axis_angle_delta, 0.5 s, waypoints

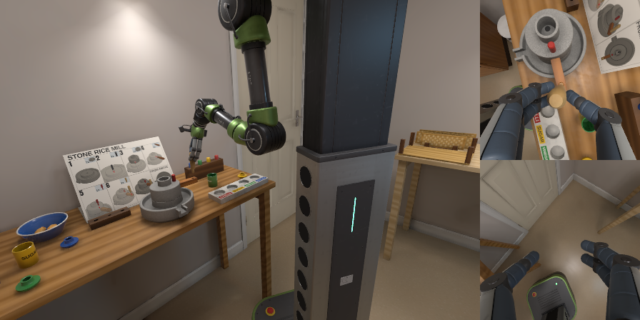R 410 -346 249, 47 -17 -87, -34 -94 -1, 64, tips 0 -41 145, 12 40 147, -12 40 146. L 362 410 206, -13 32 -94, 98 15 -8, 15, tips 0 16 145, 12 -17 146, -12 -17 146. Base. Camera -669 453 511, 92 -24 -31, -27 -96 -6

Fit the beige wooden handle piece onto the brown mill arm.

right position: 0.0 0.0 0.0; gripper: 6.4; thumb: 0.0 0.0 0.0; index: 0.0 0.0 0.0; middle: 0.0 0.1 0.0
left position: 0.0 -1.2 -1.1; rotation: -0.87 -0.08 -0.49 0.3; gripper: 0.1; thumb: 0.0 -1.3 -0.5; index: 0.0 1.0 -0.4; middle: 0.0 1.2 -0.4
base: 0.0 0.0 0.0
